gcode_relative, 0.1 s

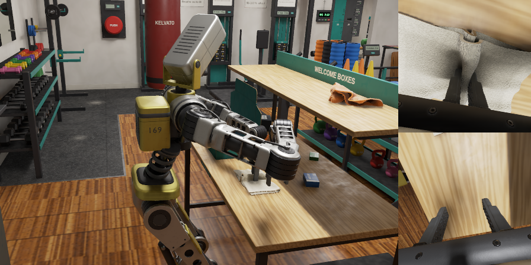R 366 -184 131, 0 0 -100, 100 0 0, 59. L 391 81 19, 0 0 -100, 0 100 0, 12. Base. Camera -219 -1322 750, 23 92 -33, 97 -24 2

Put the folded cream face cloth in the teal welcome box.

T2 G91 G1 X0.2 Y0.0 Z3.1 A0.0 B0.0 C0.0 S6.3
